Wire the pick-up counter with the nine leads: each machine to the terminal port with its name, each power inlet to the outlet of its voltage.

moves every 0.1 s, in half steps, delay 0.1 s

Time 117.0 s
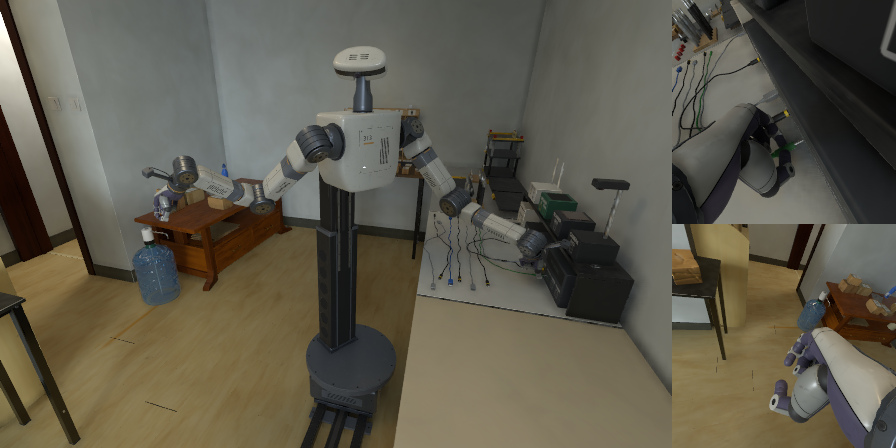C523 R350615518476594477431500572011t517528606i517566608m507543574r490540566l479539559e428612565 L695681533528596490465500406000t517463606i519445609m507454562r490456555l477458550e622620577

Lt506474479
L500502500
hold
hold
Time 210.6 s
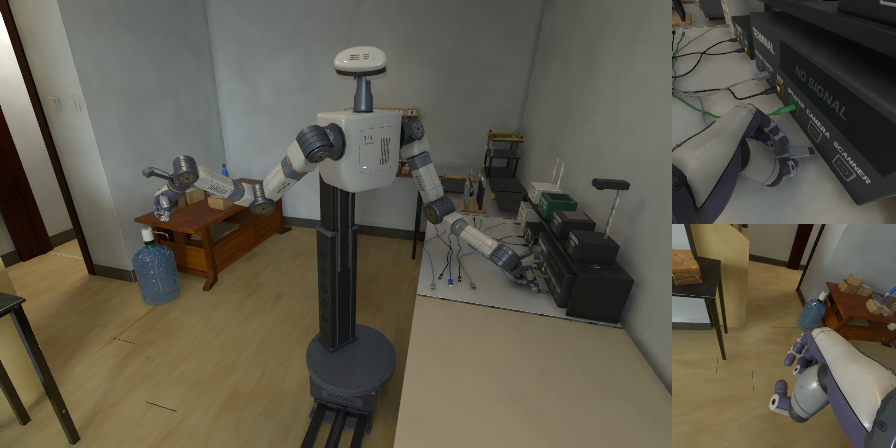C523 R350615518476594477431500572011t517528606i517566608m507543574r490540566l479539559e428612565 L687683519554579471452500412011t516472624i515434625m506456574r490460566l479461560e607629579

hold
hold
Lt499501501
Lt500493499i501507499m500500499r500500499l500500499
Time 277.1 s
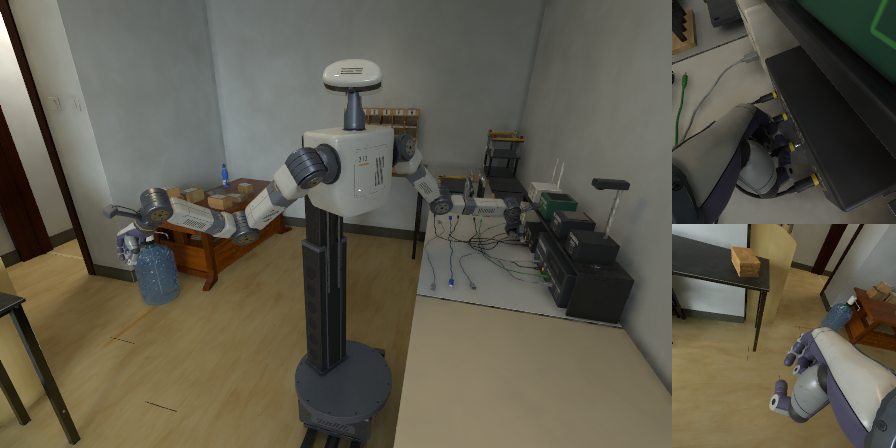C523 R350626464479594474422500563011t517528606i517566608m507543574r490540566l479539559e421623520 L721683613532590470466481408000t517464606i519444608m507455562r490456556l478458550e613627601

hold
hold
hold
L505498497t505471477i507528474
R500500500 L509496494t506470475i508529472
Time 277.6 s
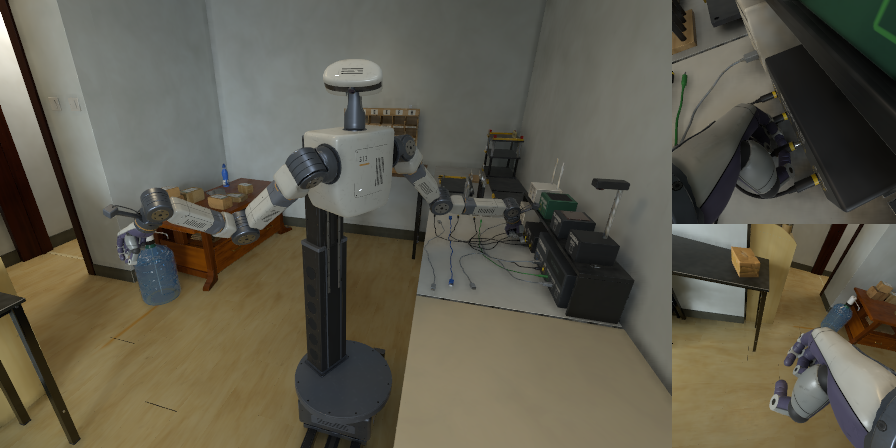C523 R350626464479594474422500563011t517528606i517566608m507543574r490540566l479539559e421623520 L721683613532590470467481408000t517464606i519444608m507455562r490456556l478458550e613627601

hold
hold
hold
hold
L504496499
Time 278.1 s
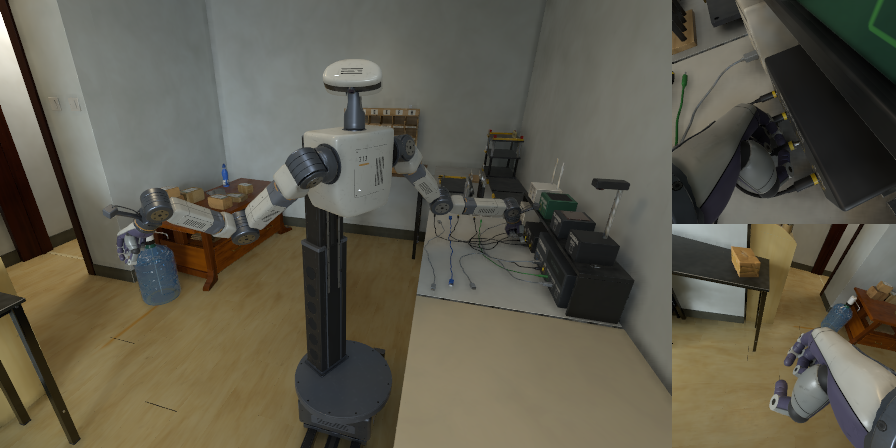C523 R349626464479594474422500563011t517528606i517566608m507543574r490540566l479539559e421623520 L721683613532590470467481408000t517463606i518443608m507455562r490456556l478458550e614627601

L498496500
L492498502
L488500502
L489500504t504475480i507529475r500500499
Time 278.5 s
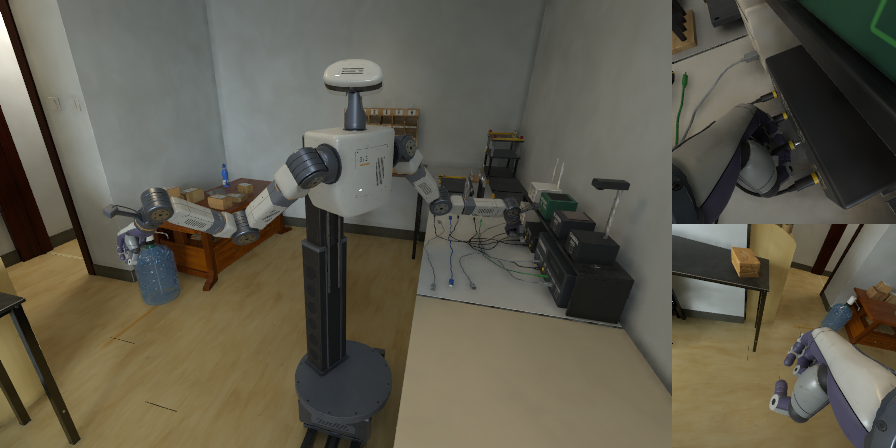C523 R350626464479594474422500563011t517528606i517566608m507543574r490540566l479539559e421623520 L720683613532590470466481408000t518462606i518443608m507455562r490456556l478458550e613627602

Lt503478484i507526480m500499498r500499498l500499499
Lt502482487i505523483
Lt501485491i504519487l500499499
Lt501487492i504518489m500500501
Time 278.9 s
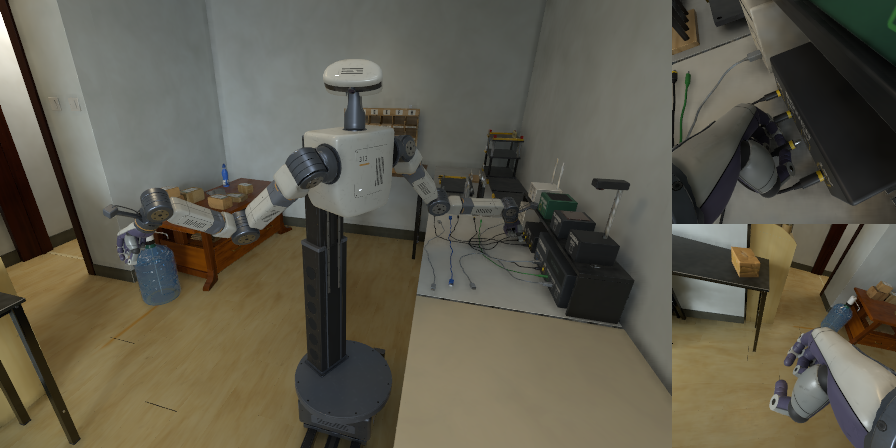C523 R349626464479594474422500563011t517528606i517566608m507543574r490540566l479539559e421623520 L719683613532590470467481408000t519463606i518443608m507454561r490456555l478457550e611628602

hold
Lt501485491m500501502r500501501l501501501
hold
hold
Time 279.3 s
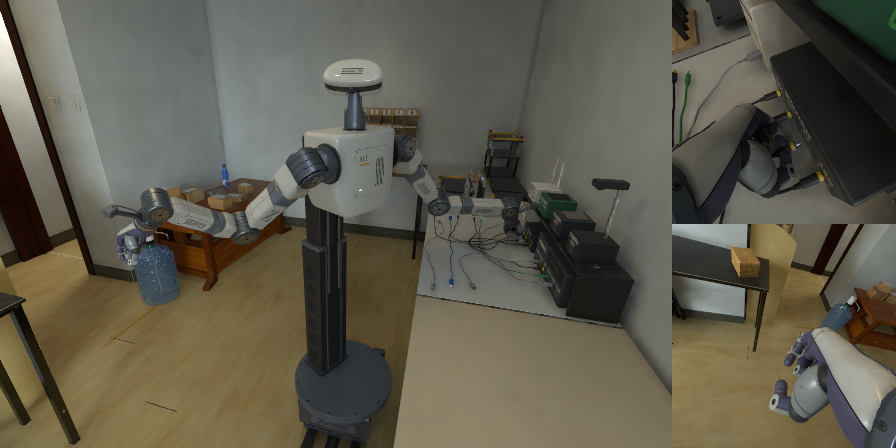C523 R350626464479594474422500563011t517528606i517566608m507543574r490540566l479539559e421623520 L719683613532590470467481408000t518465606i519445609m507455562r490456555l478458550e611628602

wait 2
L500500498501500504500
L502500500504500511500
L506500499506500517500
L506500499506500519500
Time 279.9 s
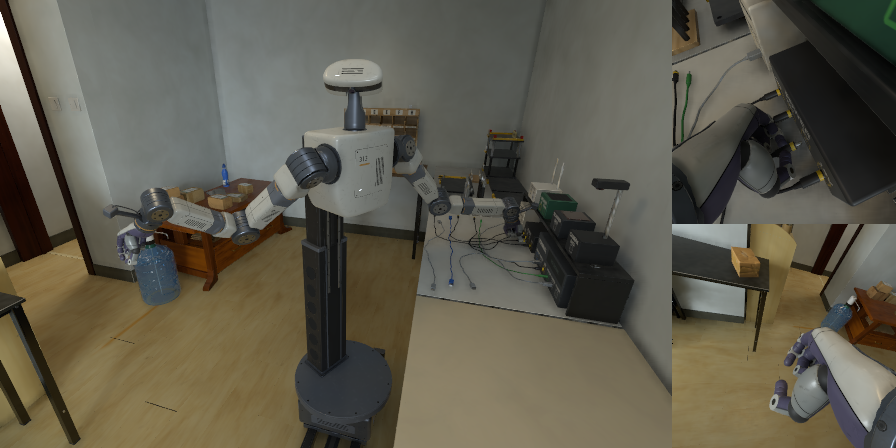C523 R350626464479594474422500563011t517528606i517566608m507543574r490540566l479539559e421623520 L719683613528592472468481407000t518465606i519445609m507455562r490457556l478458550e615626601

L506500499505500513500
L508498498
L507500496500500502500
L509500496
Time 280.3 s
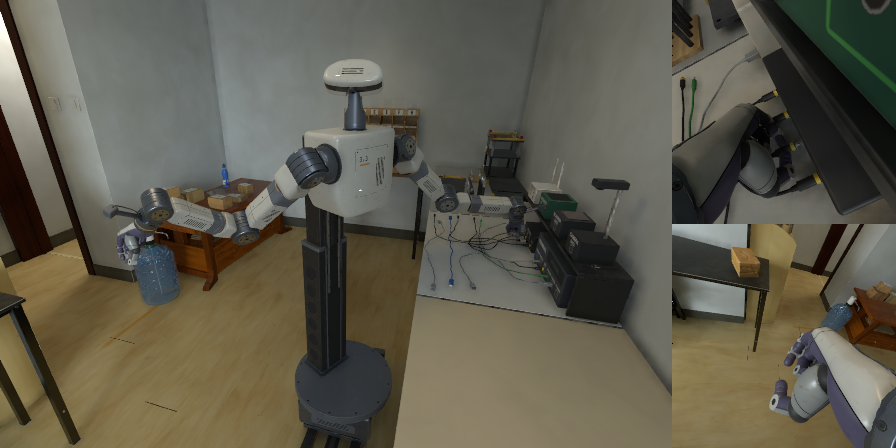C523 R350626464479594474422500563011t517528606i517566608m507543574r490540566l479539559e421623520 L720683613521594474469481407000t518465606i519445609m507455562r490457556l478458550e619623599

hold
L506500499t502483490i504518487l500500501
Lt503480487i505520484
Lt504477484i506523481
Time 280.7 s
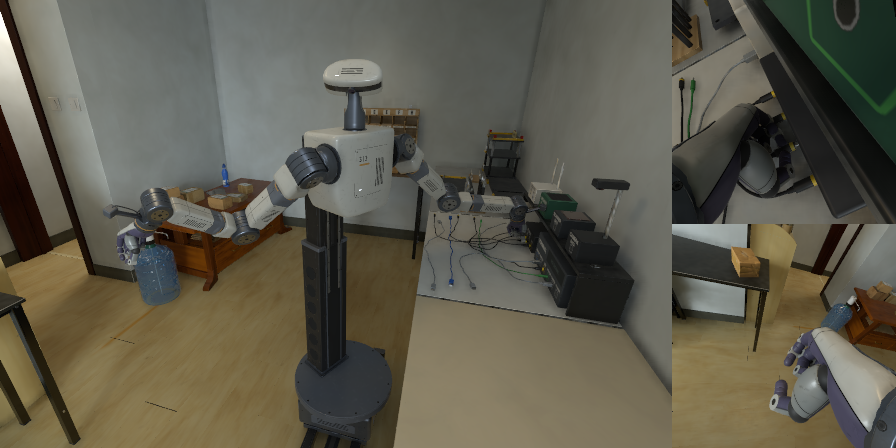C523 R349626464479594474422500563011t517528606i517566608m507543574r490540566l479539559e421623520 L721683613520594474469481407000t518464606i519445609m507455562r490457556l478458550e620622598

Lt504474481i506525478
L504498497t505470476i508528473
L507498496t505469475i508529472
L509498496i508529471
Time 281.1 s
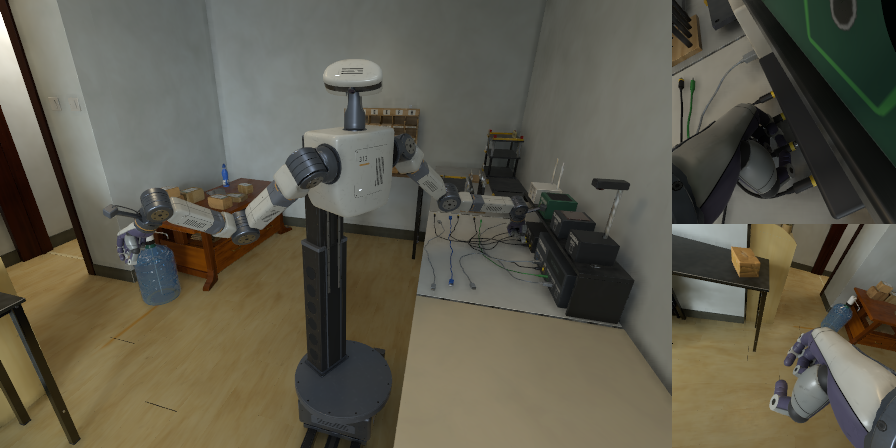C523 R349626464479594474422500563011t517528606i517566608m507543574r490540566l479539559e421623520 L721683613520594474469481407000t518464606i519444609m507455562r490457556l478458551e620622598

L511498496
L513498493
L515498493
L517498492t507472477
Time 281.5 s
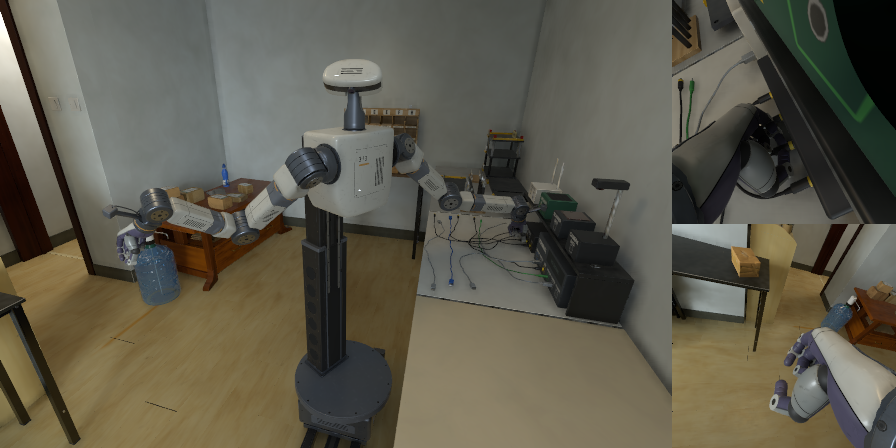C523 R349626464479594474422500563011t517528606i517566608m507543574r490540566l479539559e421623520 L722683612520595474469481407000t516462606i518442608m507455562r490457556l478458551e622621597

hold
hold
hold
L511496494
L515496493
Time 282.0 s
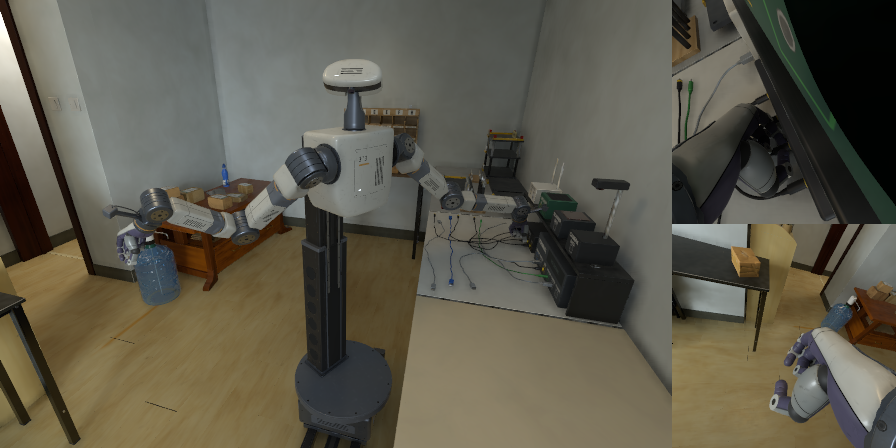C523 R349626464479594474422500563011t517528606i517566608m507543574r490540566l479539559e421623520 L723683612520595474470481407000t516462606i518442608m507455562r490457556l478458551e623620596

hold
hold
L509496496t506472475i508531472
L504496497
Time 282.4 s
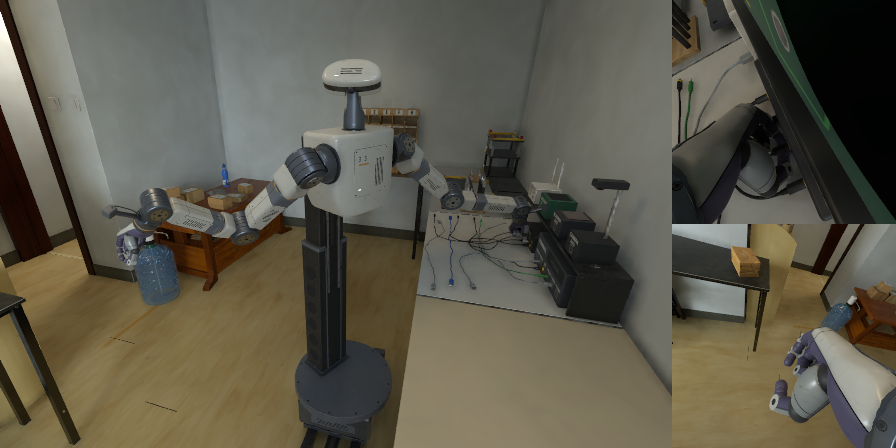C523 R349626464479594474422500563011t517528606i517566608m507543574r490540566l479539559e421623520 L723683612520595474470481407000t516462606i518442608m507455562r490457556l478458551e623619596

L500496498
L496498501
L496498501
hold
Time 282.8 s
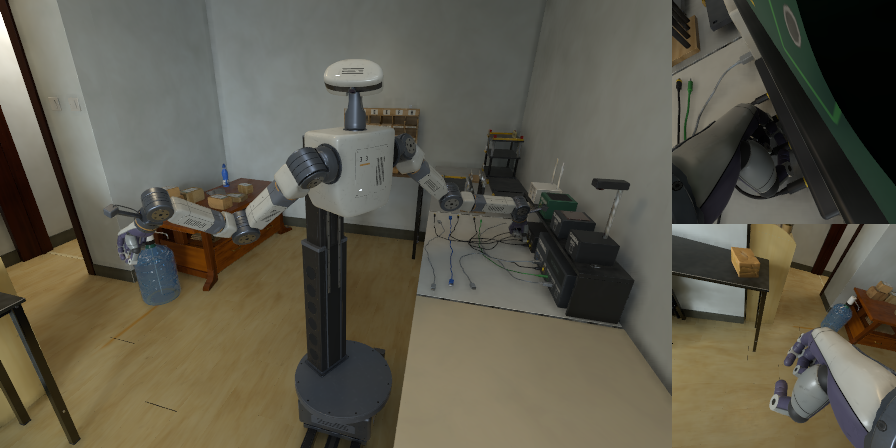C523 R350626464479594474422500563011t517528606i517566608m507543574r490540566l479539559e421623520 L722683612521594474469481407000t517461606i518442608m507455562r490457556l478458551e622621597

hold
Lt503484489i504519488
Lt499500500i500501500
Lt500502500i500498500
Lt499504500i499496500
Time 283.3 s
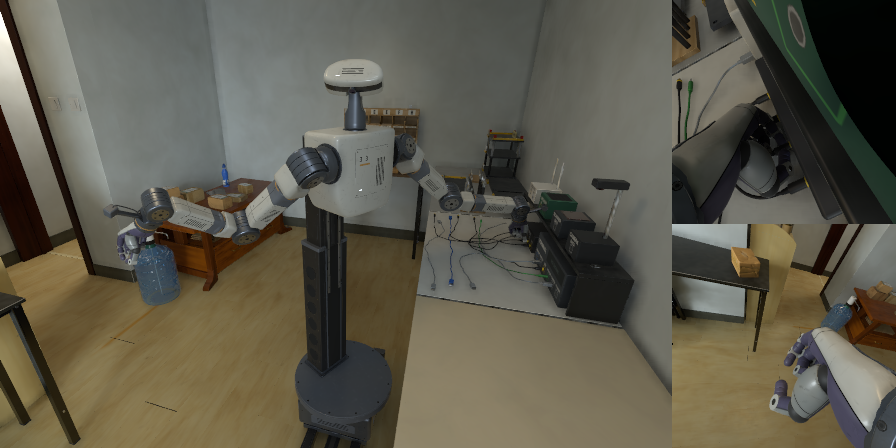C523 R350626464479594474422500563011t517528606i517566608m507543574r490540566l479539559e421623520 L722683612520594474469481407000t518462606i518442609m507455562r490457556l478458551e622621597

Lt500508500i499493499m500501503r500501502l500501501
Lt500508501i499493499m500501506r500504503l500500503
Lt501504500i500495499m500500507r500501505l501501503
Lm500500506r500501504l501502506
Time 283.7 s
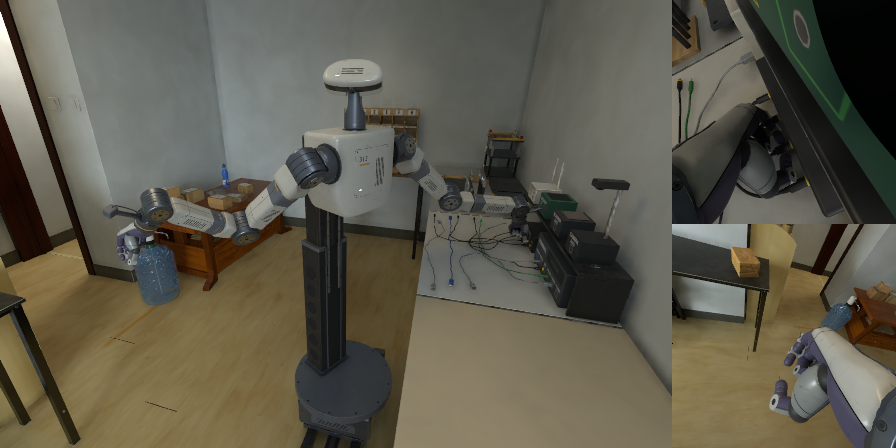C523 R350626464479594474422500563011t517528606i517566608m507543574r490540566l479539559e421623520 L722683612520594474469481407009t517470606i518436608m507456565r490459557l478459552e621621597

Li500498500m500500505r500499505
Lm499501504l500500503
Li499498501r500500503l500500502
Lm500500502
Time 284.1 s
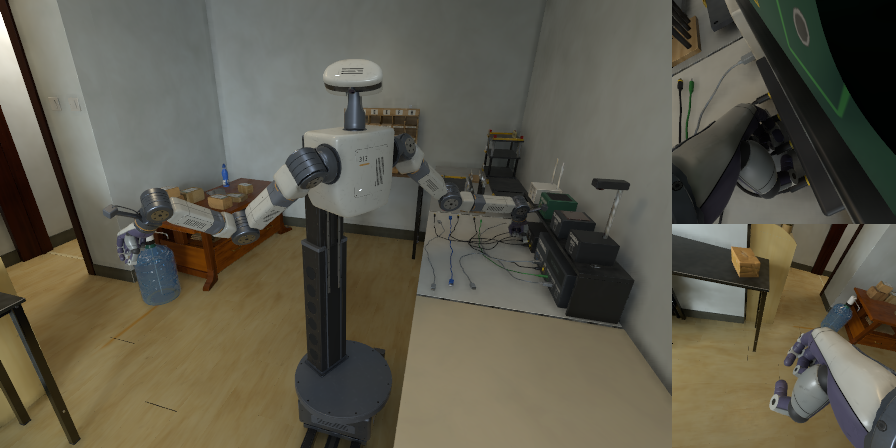C523 R349626464479594474422500563011t517528606i517566608m507543574r490540566l479539559e421623520 L722682612521594474469481407010t518470606i518435607m506456573r490459563l478461558e621621597

L498498502r500500502
L496492503r500501501
L491480504l501500501
L481466506i500501500
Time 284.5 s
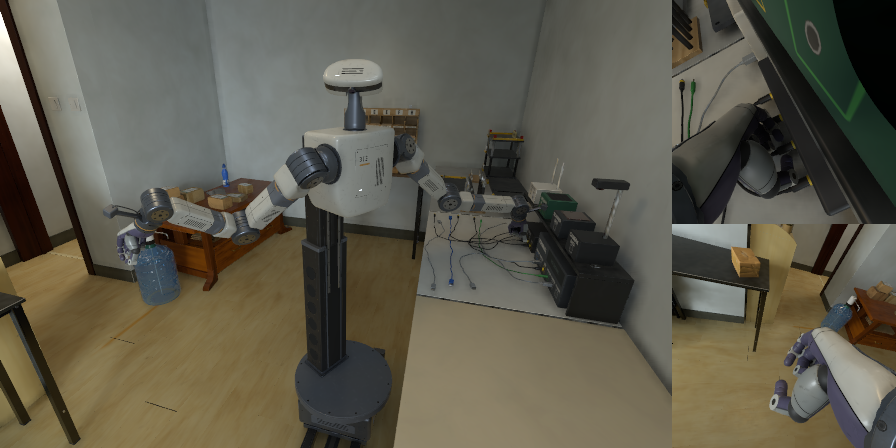C523 R350626464479594474422500563011t517528606i517566608m507543574r490540566l479539559e421623520 L721681612520594474469481407010t518470606i517433608m506456574r490460566l478461559e621621598

L465456509i500502500
L448450515
L442452518i500502500
L448464517
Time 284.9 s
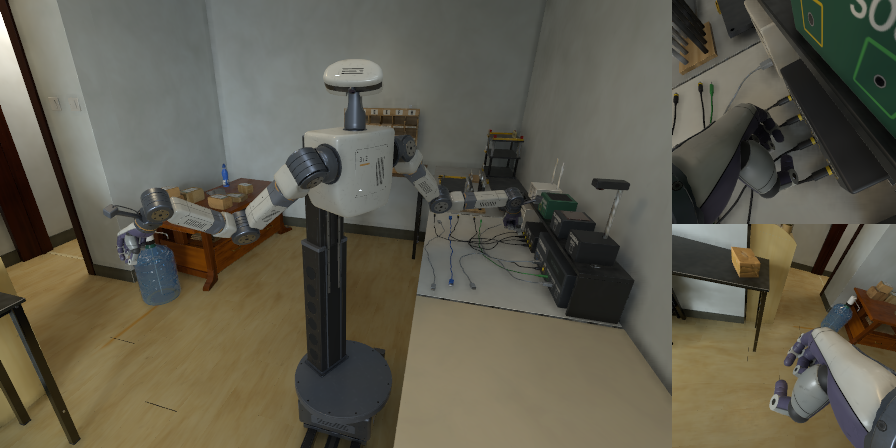C523 R350626464479594474422500563011t517528606i517566608m507543574r490540566l479539559e421623520 L713672615521594474469481407010t518470606i517435608m506456574r490460566l479461560e613626604

L464478512
L483492506
L496498501
hold
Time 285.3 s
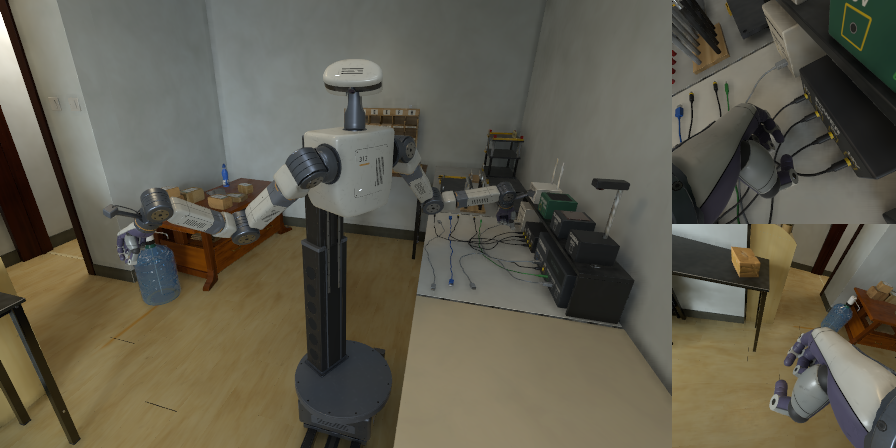C523 R350626464479594474422500563011t517528606i517566608m507543574r490540566l479539559e421623520 L707668617521594474469481407009t518470606i518436608m507456574r490460566l479461560e606629609

hold
L500500500
hold
Lt500501501i500499502
Lt500507509i498491510
Lt500522517i497475517
Lt500532516i498467513
